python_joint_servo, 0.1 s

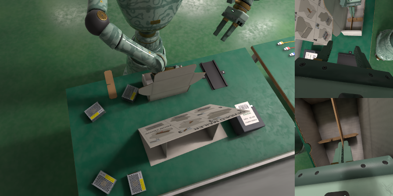R joints 94 17 -123 83 -95 51 -43, 490 -56 857, 2 23 -97, 100 2 2, 2. L joints 61 72 -49 125 -105 72 -73, 439 215 1095, 33 -58 -74, -90 4 -43, 58. Torso joints 365. Base. Camera 946 -296 1737, -41 14 -90, 27 96 3
right.servo_j([1.632, 0.302, -2.144, 1.449, -1.659, 0.896, -0.751])
right.gripper.move(0.002)
left.servo_j([1.068, 1.249, -0.861, 2.182, -1.837, 1.251, -1.267])
left.gripper.move(0.058)
torso.move(0.365)
base.move(0.000, 0.000, 0.000)

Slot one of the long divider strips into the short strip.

right.servo_j([1.618, 0.297, -2.146, 1.437, -1.663, 0.887, -0.750])
right.gripper.move(0.003)
